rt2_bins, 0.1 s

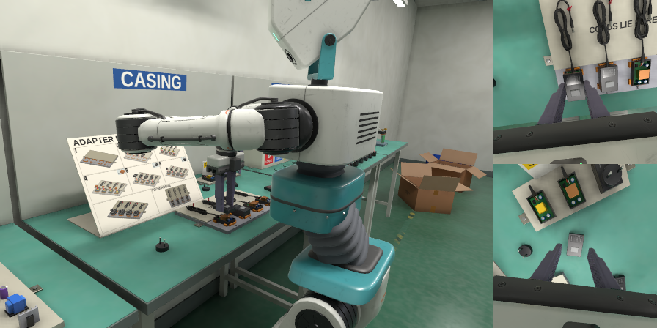R 572 -302 871, 0 0 -100, -55 -84 0, 56. L 323 52 868, 0 -1 -100, 0 -100 1, 38. Base. Camera -264 782 1227, 56 -80 -23, -81 -58 5

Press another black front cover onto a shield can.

0 128 128 125 128 128 128 143 128 128 125 128 128 128 199 128 128 128
